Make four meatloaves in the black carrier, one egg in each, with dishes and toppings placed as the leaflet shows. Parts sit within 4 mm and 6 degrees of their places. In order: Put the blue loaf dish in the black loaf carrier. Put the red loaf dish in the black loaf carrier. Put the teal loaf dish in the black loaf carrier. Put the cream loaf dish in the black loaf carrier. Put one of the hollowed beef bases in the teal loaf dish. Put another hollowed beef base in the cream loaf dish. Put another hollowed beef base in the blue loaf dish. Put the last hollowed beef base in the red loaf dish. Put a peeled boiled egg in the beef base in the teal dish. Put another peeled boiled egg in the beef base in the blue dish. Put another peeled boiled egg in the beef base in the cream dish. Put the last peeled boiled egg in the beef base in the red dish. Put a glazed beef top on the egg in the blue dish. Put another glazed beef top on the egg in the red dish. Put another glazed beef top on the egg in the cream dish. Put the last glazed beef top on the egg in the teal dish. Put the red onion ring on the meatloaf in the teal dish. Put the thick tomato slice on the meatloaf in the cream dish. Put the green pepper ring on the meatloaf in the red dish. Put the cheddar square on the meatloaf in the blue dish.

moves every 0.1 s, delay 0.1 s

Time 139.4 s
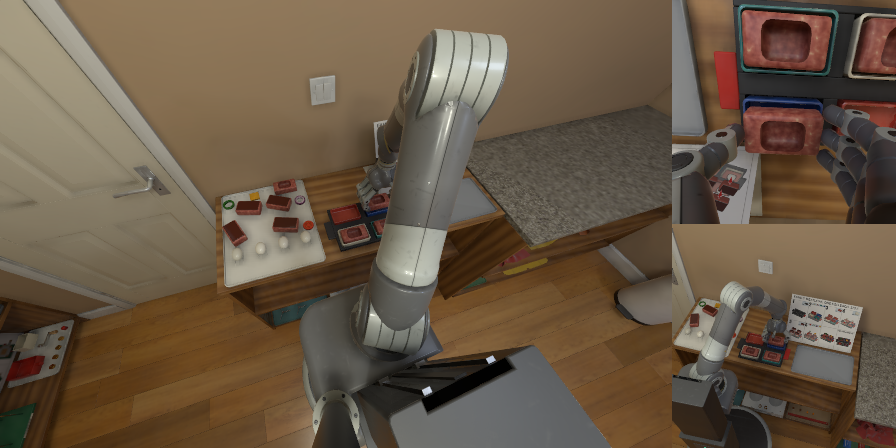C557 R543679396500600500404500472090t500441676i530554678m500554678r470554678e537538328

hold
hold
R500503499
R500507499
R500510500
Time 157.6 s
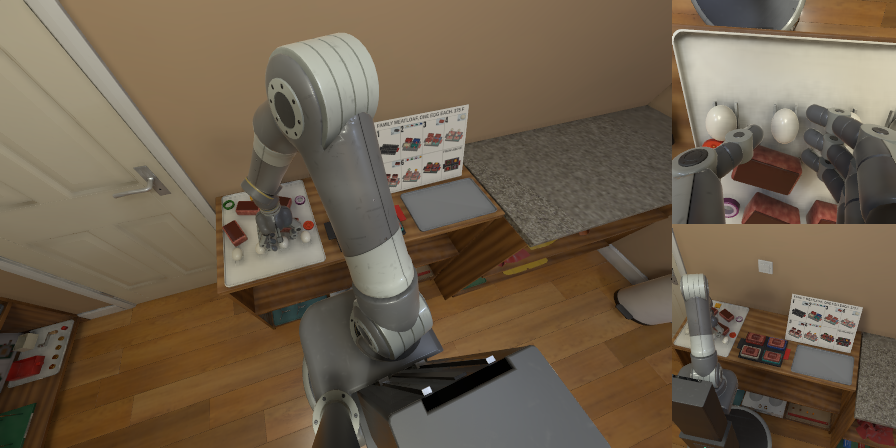C557 R452684355500600500404500471047t500463676i530534678m500534678r470534678e497535316

R500506500
R500503500
hold
hold
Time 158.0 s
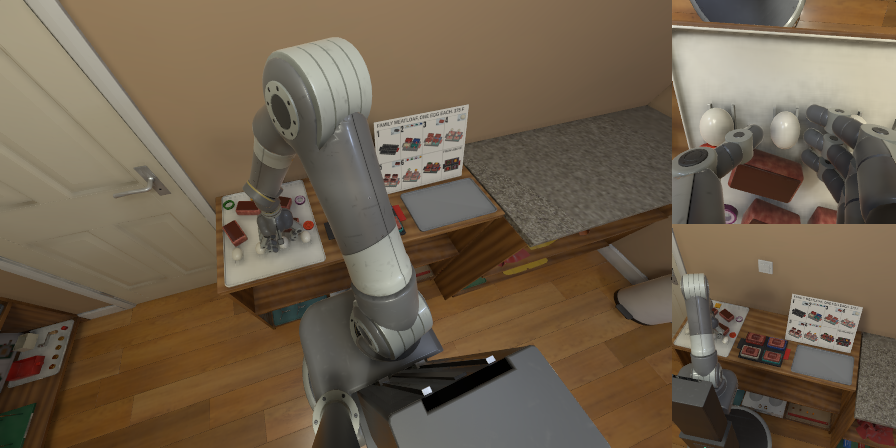C557 R452687355500600500404500471047t500463676i530534678m500534678r470534678e495537318

hold
Rt500509500i500492500m500492500r500492500
Rt500512500i500488500m500488500r500488500
Rt500512500i500488500r500488500
Rt500501500i500501500m500501500r500500499
Rt500501498i500503499m500500499r500502499
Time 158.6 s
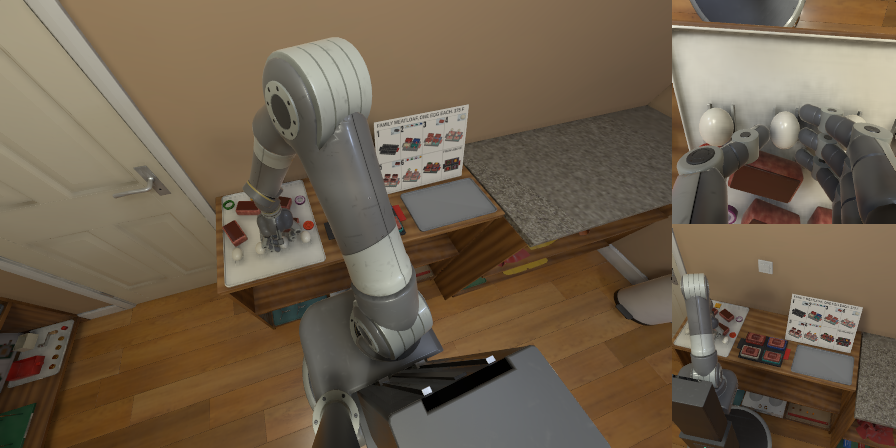C557 R451687355500600500404500471031t500472676i530524678m500527678r470524678e495537317

Rt500504497i500502499m500498498r500502499
Rt500507497i500498499r500498499
Rm500497499
R500499500t500506499i500496500m500495499r500497500
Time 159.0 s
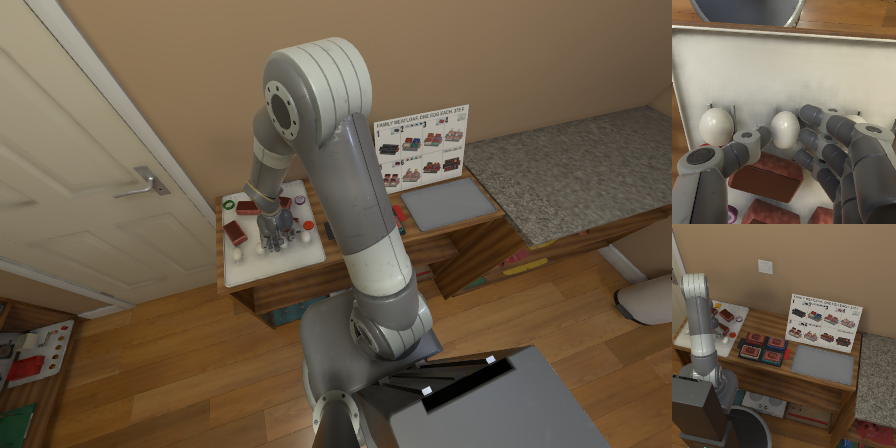C557 R452687355500600500404500471029t500474674i530526677m500527677r470525677e495537317

Rm500494499
R500497500r500498500
R500494500t500505499i500498500m500493499r500497500
R501489500i500498500
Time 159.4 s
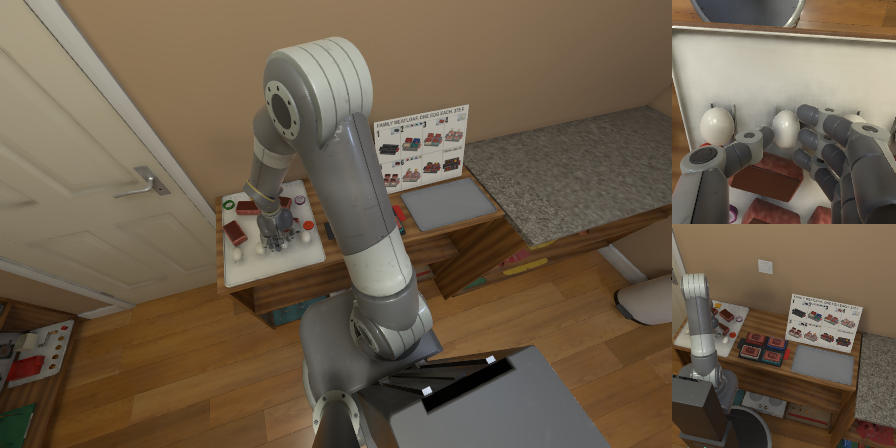C557 R452686355500600500404500471025t500477674i530522677m500526677r470523677e495537317

R504483501500502500500t500502500
R510479505500505499500t500502500i500498500m500498500r500498500
R519479509500509500500t500503500i500498500m500498500r500498500
R524482512500512500500t500496502i500502501m500503501r500502501
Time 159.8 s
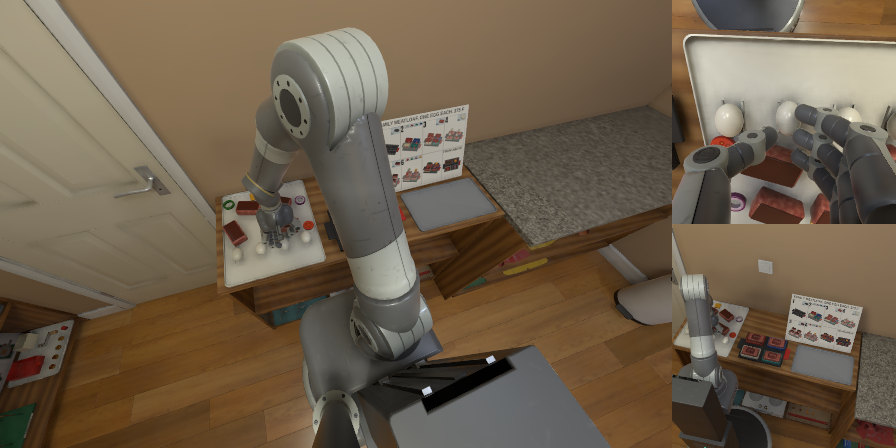C557 R454679356500600500403500475016t500481674i530520677m500520677r470520677e499533313

R516491507t500499501i500500501m500501501r500500501
R504498502t500496502i500501501m500502501r500502501
R499501500t500502500i500499500m500499500r500499500
Rt500499501i500499500m500499500r500499500
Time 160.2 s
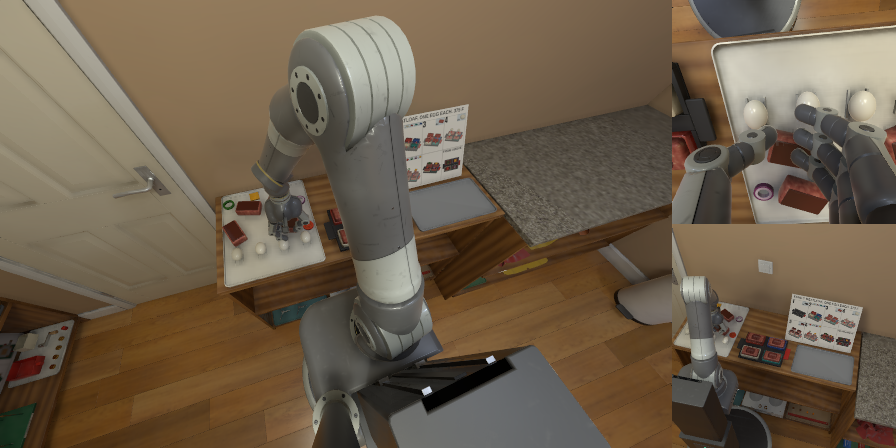C557 R460675359500600500401500485018t500480675i530520678m500521678r470520678e504531310

Rt500501500
Rt500498501m500499500
Rt500494500i500504500m500503500r500504500
R498497498500499500500t500486500i500512500m500512500r500512500
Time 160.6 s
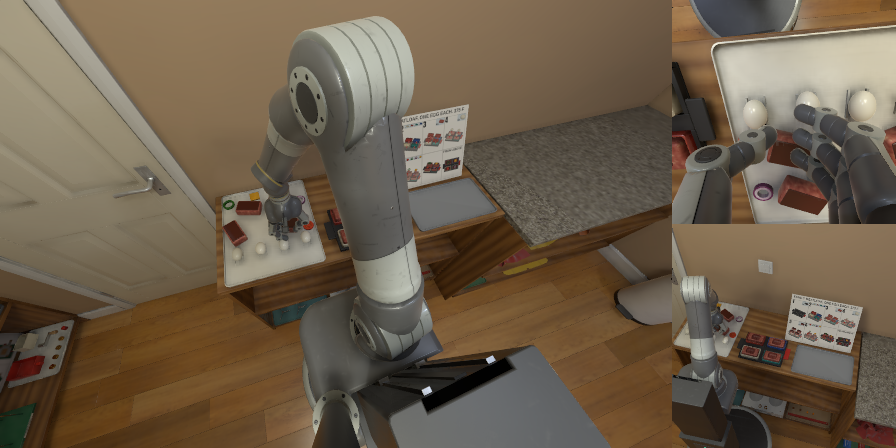C557 R460675359500600500401500485017t500480675i530520678m500521677r470520678e503531310

R494494496500497500500t500485500i500514500m500513500r500514500
R489497492500494500500
R485503489500492500500
R485510490500493500500
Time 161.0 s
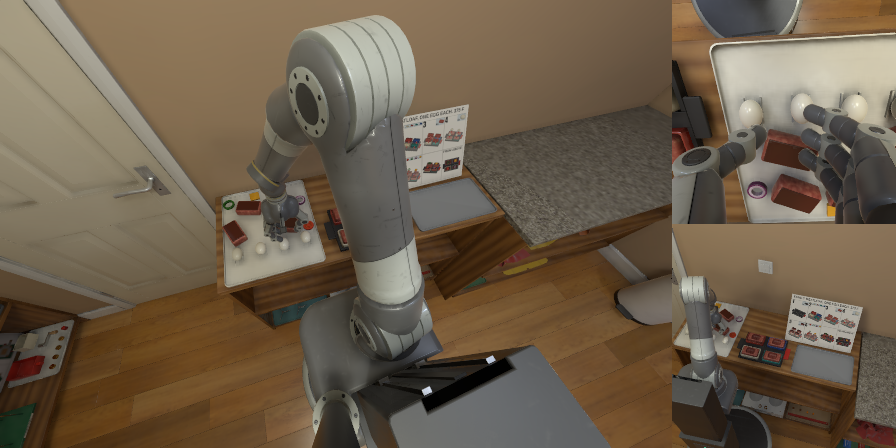C557 R457673357500600500402500480042t500466676i530532678m500532678r470532678e503531309

R488515492500495500500
R493515495500497500500
R497512498
R500506500
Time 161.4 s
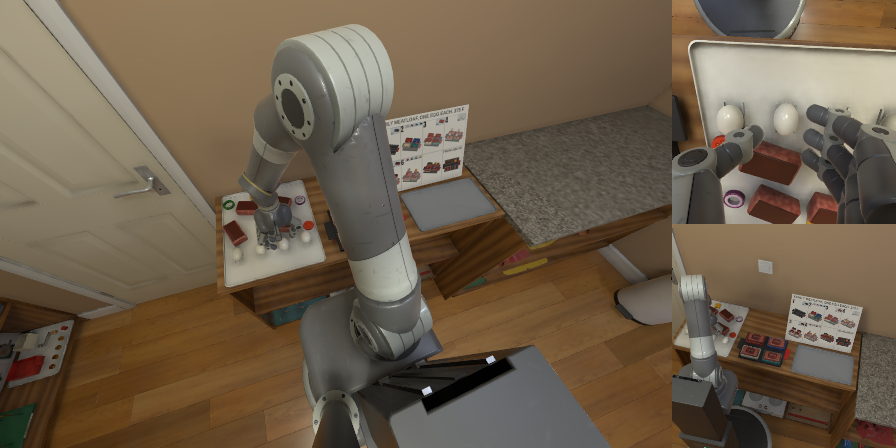C557 R452679353501600500404501472046t500464676i530534678m500533678r470534678e499533312

hold
hold
R500500500
R500501500500499500500
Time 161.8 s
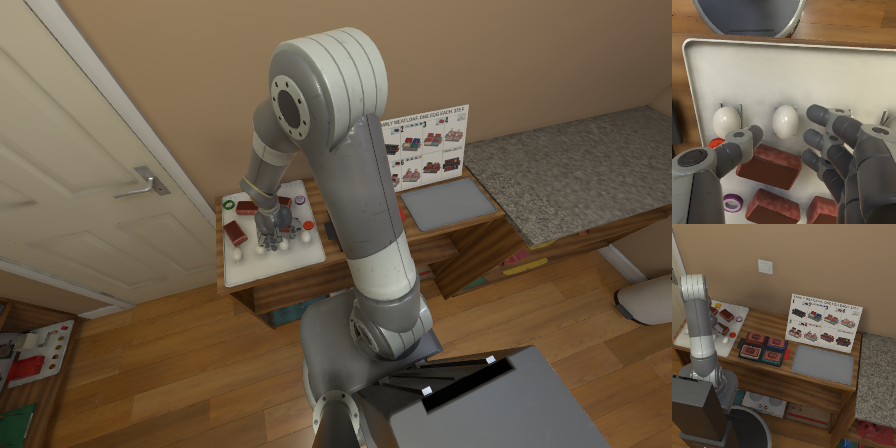C557 R452681353500600500404500472046t500464676i530534678m500533678r470534678e498534313

R500503498503499501500
R501506495508499503500
R501509495510499503500
R501511497510500503500
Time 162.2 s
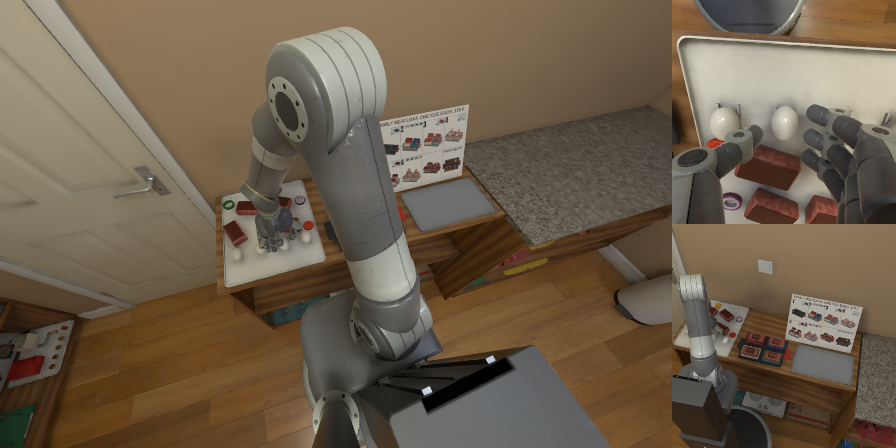C557 R452682352498600506404500471047t500464676i530534678m500533678r470534678e497533311

R500511499510500503500
R500508499510500503500
R500505498507500503500
R500503499505500502500
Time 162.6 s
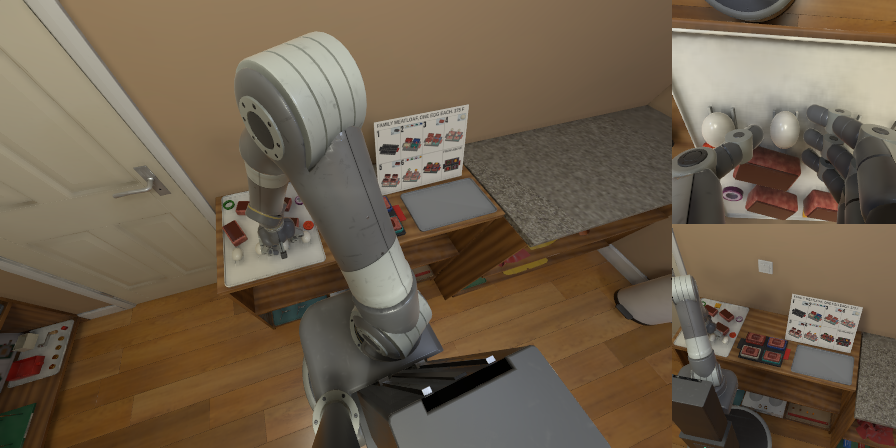C557 R452687352494598521404500471047t500464676i530534678m500533678r470534678e491533304

hold
hold
hold
hold
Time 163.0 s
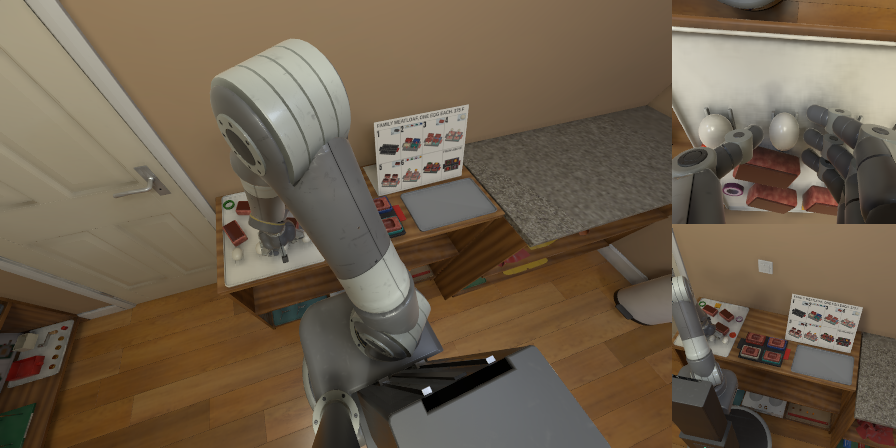C557 R452688352492597525404500471047t500464676i530534678m500533678r470534678e488533301

Rt500507500i500493500m500493500r500493500
Rt500511500i500488500m500489500r500489500
Rt500511500i500488500m500489500r500489500
Rt500504500i500498500m500499500r500498500
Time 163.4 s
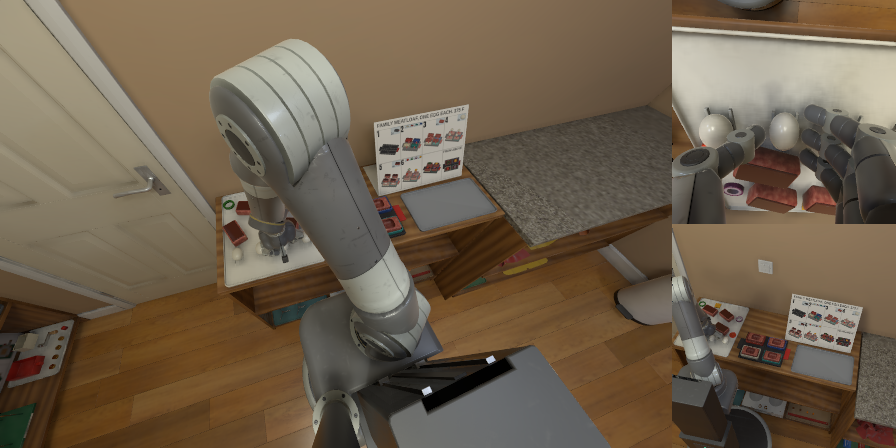C557 R452688352492597525404500471037t500468676i530529678m500529678r470529678e488533301

Rr500502500
Rt500503498i500502499m500499499r500502499
Rt500506498i500499499m500496499r500499499
Rt500506498i500498499
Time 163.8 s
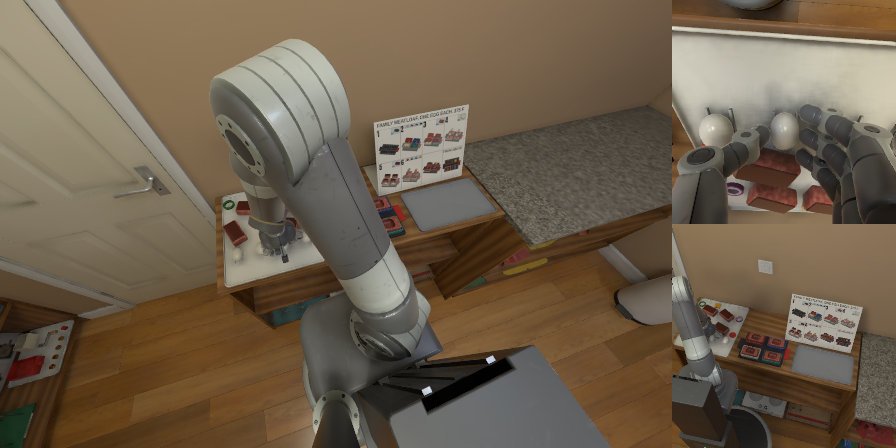C557 R452688352492597525404500471032t500472676i530526678m500528678r470526678e488533301

R500500500499500500500t500507498i500496499m500493498r500496499
R500499500497500499500
R500497501496500499500i500497500
R500494501496500499500i500498500m500492499r500498500
